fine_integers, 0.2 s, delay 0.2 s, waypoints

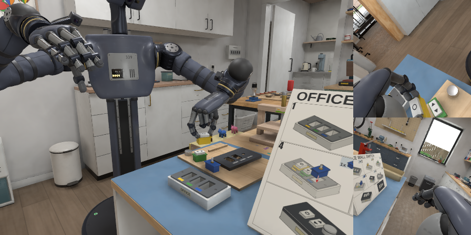R 638 -118 301, 28 42 -86, 86 28 42, 96, tips 15 -12 123, 21 106 124, 4 106 125, -13 107 122, -28 104 102. L 501 198 111, -5 -2 -100, 3 100 -2, 30, tips 15 -25 124, 24 -68 125, 6 -71 126, -10 -42 56, -22 -42 51. Base. Camera 1099 -92 315, -92 31 -23, 32 95 -2
63819,-11823,30126,-16851,-25166,-8306,9600,1495,-1205,12306,2110,10566,12424,397,10634,12532,-1253,10669,12162,-2814,10436,10222,50055,19777,11117,-415,-30963,280,2998,1451,-2451,12398,2410,-6803,12541,648,-7095,12577,-982,-4177,5648,-2189,-4169,5135,0,0,0

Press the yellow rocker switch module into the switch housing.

63793,-11805,30148,-16841,-25167,-8313,9600,1492,-1200,12307,2112,10562,12425,393,10631,12533,-1256,10666,12164,-2816,10434,10224,56936,13960,11118,3737,-30304,910,1505,1608,-3842,12057,2295,-6044,12355,613,-6312,12246,-1065,-4246,5577,-2181,-4156,5063,0,0,0
